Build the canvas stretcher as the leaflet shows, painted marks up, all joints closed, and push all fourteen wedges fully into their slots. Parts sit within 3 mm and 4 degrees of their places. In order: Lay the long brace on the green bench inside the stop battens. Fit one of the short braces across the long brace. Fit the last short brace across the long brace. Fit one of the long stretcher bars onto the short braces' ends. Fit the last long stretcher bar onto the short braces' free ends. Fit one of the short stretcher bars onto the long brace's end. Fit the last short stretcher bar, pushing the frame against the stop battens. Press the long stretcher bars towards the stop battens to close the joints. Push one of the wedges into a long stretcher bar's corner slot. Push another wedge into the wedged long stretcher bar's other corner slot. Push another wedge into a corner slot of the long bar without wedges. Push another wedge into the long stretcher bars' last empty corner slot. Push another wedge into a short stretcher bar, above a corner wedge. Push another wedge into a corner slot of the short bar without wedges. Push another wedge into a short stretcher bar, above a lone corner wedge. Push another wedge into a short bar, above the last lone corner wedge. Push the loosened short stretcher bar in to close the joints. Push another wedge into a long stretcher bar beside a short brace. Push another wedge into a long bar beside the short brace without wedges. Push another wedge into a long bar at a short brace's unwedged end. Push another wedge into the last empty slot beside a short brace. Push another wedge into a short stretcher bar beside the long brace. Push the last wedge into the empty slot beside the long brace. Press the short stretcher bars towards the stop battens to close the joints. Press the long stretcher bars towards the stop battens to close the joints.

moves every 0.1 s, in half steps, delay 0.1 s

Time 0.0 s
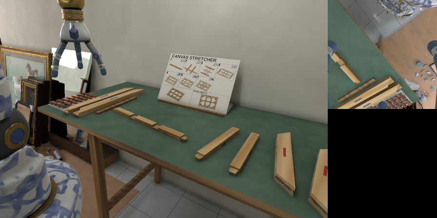C522 R430533415500600501401500516142t500418647i571541647m429541647e421462334

hold
R500496500
R500484500e500484500
R500468500e500466500
R500456500e500456500
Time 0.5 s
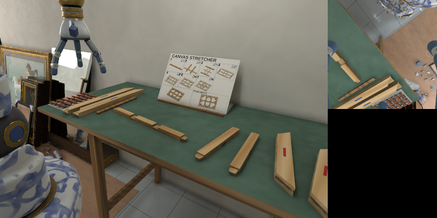C522 R430531415500600501401500517142t500418647i571541647m429541647e421461333

R500448500e500456500
R500446500e500456500
R500454500e500458500
R500460500e500458500
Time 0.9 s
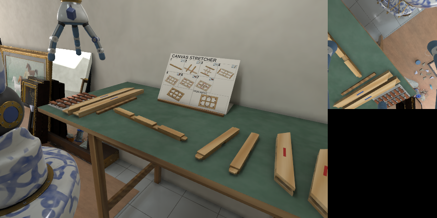C522 R430520415500600501401500517142t500418647i571541647m429541647e421451333

R500460500e500458500
R500456500e500458500
R500458500e500458500
R500460500e500458500
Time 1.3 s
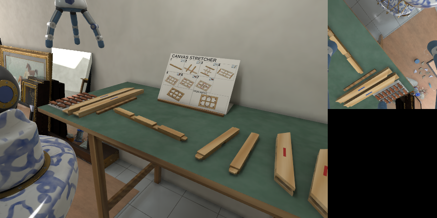C522 R430511415500600501401500517142t500418647i571541647m429541647e421442333

R500468500e500458500
R500482500e501470501
hold
hold
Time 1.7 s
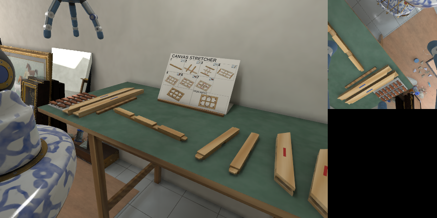C522 R430505415500600501401500516142t500418647i571541647m429541647e422434334

hold
hold
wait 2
R496502507500506500500
R488508519500514503500
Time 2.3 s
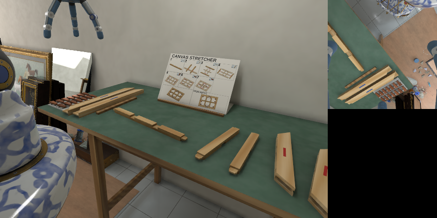C522 R430505415500600501401500517142t500418647i571541647m429541647e422434334

R476514533500522503500
R465522547500530503500
R452530557498540504500
R442540563498548504500
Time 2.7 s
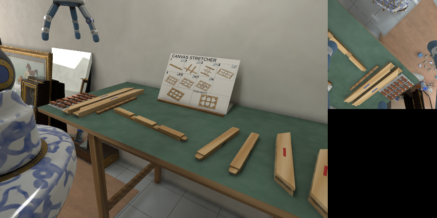C522 R425508421498600501405498532142t500418647i571541647m429541647e422434340

R429548567498554504500e485516575
R415556570497560503500e471522580
R402566568496564501500e461528581
R394574562497566500500e453534578
